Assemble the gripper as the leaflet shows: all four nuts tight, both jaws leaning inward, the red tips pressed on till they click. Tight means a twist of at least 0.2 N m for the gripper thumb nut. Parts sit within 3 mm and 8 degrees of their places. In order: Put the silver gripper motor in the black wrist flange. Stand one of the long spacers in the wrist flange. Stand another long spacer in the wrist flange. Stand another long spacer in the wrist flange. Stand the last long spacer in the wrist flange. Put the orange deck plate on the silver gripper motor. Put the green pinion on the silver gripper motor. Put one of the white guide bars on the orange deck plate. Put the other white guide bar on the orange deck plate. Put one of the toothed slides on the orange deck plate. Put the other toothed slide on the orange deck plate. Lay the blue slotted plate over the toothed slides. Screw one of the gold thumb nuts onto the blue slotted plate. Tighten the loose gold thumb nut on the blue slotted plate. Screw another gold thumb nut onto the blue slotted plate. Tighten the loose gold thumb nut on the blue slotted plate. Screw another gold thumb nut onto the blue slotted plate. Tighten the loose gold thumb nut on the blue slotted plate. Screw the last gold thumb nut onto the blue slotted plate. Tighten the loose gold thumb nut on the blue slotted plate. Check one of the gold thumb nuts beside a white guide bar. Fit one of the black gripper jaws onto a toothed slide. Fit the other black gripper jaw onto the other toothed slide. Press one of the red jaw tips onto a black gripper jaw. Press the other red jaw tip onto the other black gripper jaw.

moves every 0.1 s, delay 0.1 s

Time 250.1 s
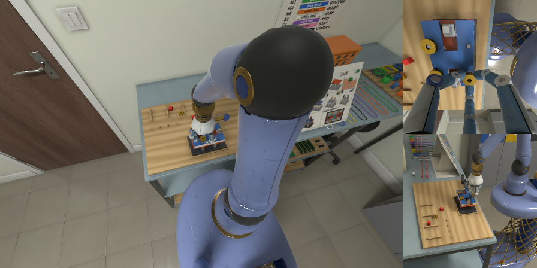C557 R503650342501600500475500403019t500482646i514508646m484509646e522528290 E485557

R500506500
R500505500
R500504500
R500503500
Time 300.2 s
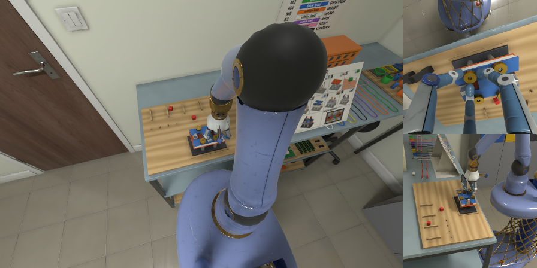C557 R517651346501600499405501532028t500477646i519511647m481511646e523528292 E485557

R500499500500443500500
R500500500499445500500
R500503500499453500500
R500505500500464500500
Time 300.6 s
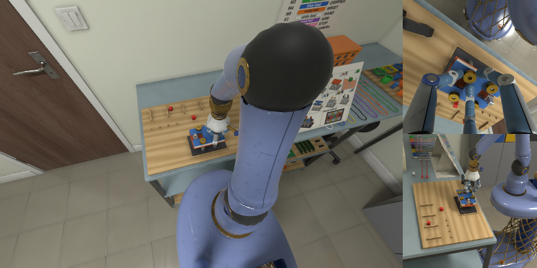C557 R517651346501600499413500450028t500477646i519511647m481511646e524528293 E485557

R500503500500480500500
R500501500500493500500
hold
hold
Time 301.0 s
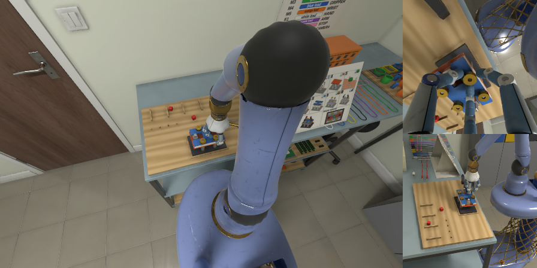C557 R517653346501600499429500429028t500477646i519511647m481511646e524528293 E485557

Rt500502500i497499499m502499500
Rt500504500i495497499m504498500
Rt500504500i495498500m504498500
Rt500504500i496498500m504497500
Rt500502500i501501500m499500500
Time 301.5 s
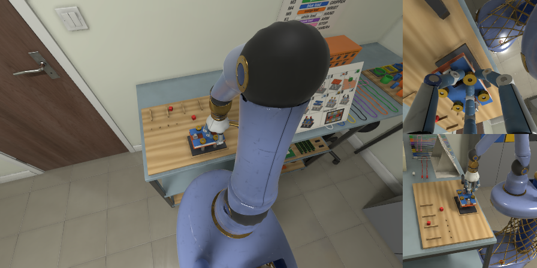C557 R517653346501600499429500430022t500481647i517510647m483510647e524528293 E485557

Rt500504498i493496496m507496496
Rt500509495i486492492m514492492
Rt500513493i481489489m518490489
R500499500500502500500i482490490m517490490
R500499500500514500500
R500499500500529500500m517491491
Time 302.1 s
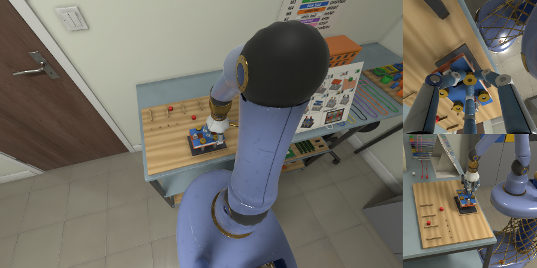C557 R517653346501600499426500433019t500483645i515508646m485509646e524528293 E485557

R500499500501543500500
R500499500501552500500
R500499500500556500500e494500499
R500499500500558500500
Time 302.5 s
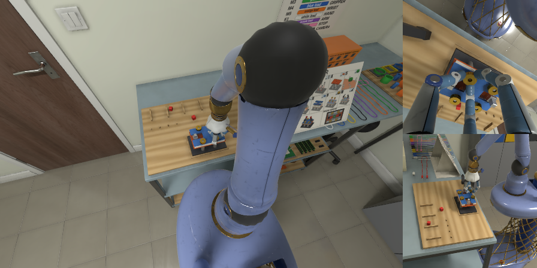C557 R517653346501600499400501495019t500483645i516508646m485509646e523528293 E485557

R500499500500556500500
R500500500500556500500
R500500500500557500500i482492491m516490491
R500499500500558500500
